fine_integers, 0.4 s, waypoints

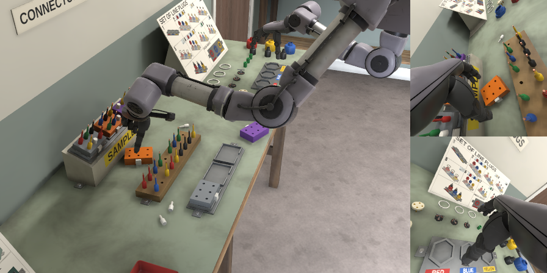R 514 -233 142, 23 0 -97, 97 -10 23, 96, tips 15 -12 123, 26 105 124, 5 106 125, -16 106 122, -40 102 103. L 562 450 89, 19 15 -97, -63 77 0, 78, tips 15 -1 124, 25 -94 126, 5 -93 125, -11 -40 66, -27 -38 60. Base. Camera -176 1173 786, 47 -68 -56, -82 -57 0
51423,-23298,14187,22022,19996,2553,9600,1503,-1206,12306,2592,10543,12444,500,10634,12532,-1610,10619,12174,-3972,10203,10318,56153,44956,8934,-9781,27402,1189,7757,1484,-80,12416,2476,-9359,12561,500,-9316,12526,-1128,-3984,6626,-2707,-3778,5974,0,0,0

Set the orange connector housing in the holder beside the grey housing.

51377,-23277,14214,22081,20056,2587,9600,1499,-1201,12307,2591,10539,12445,500,10631,12533,-1610,10615,12175,-3972,10200,10320,57620,43540,6334,-9835,27340,1252,7855,1492,-25,12399,2453,-9406,12557,500,-9360,12525,-1152,-4041,6544,-2736,-3773,5914,-39,24,-2
